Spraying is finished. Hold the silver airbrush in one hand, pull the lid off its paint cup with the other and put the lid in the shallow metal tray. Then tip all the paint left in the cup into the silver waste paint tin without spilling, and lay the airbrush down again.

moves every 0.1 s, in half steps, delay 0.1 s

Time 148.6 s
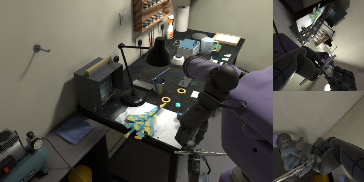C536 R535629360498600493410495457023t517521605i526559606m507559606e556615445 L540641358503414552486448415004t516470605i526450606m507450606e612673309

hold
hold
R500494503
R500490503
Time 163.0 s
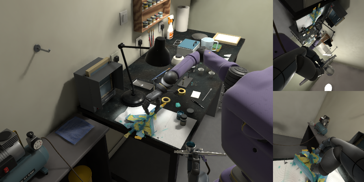C536 R517699473488594468410476464031t517517606i526563607m507563607e593655550 L540641359503415552486448416004t517470605i526450606m507450606e612673309

R523466402480476507500
R523466405478476509500
R522462407479478512500
R525460406479478512500
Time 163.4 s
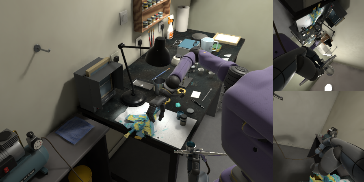C536 R521691452488587452419464454031t517517606i526563607m507563607e583653546 L540641359503415552486448416004t517470605i526450606m507450606e612673309

R525458406477478511500
R525456409476480512500
R528454409475480514500
R529452410474480515500
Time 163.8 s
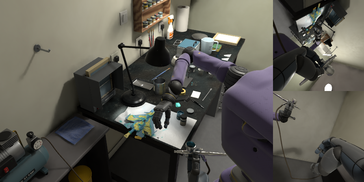C536 R526682431490577437431449449031t517517606i526563607m507563607e571651539 L540641359503415552486448415004t517470605i526450606m507450606e612673309

R528450411474482515500e444520451
R527448416474484518500e446526448
R529444417473484520500e450540443
R531444418473486520500
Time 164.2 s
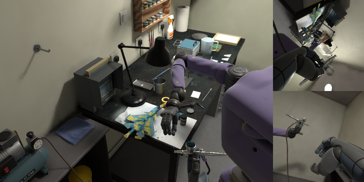C536 R532672411491562422446431451031t517517606i526563607m507563607e560657528 L540641359503415552486448415004t517470605i526450606m507450606e612673309

R531444421472486521500
R531442424473486523500
R529442427473488523500
R531440428472490524500e469552417
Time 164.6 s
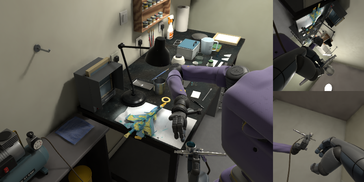C536 R538659393492544411463415462031t517517606i526563607m507563607e551669513 L540641359503415552487448415004t517470605i526450606m507450606e612672309

R531442431474490525500
R533440435475490527500
R534442438477492525500
R529448447478494523500
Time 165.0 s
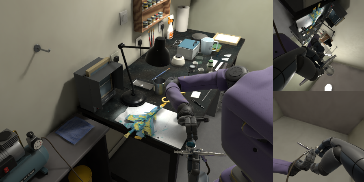C536 R545646378493524403483404477031t517517606i526563607m507563607e547678494 L540641359503414552486448415004t517470605i526450606m507450606e612673309

R522456457483496520500
R517468470489498514500
R513478482493498510500
R509486492494498505500
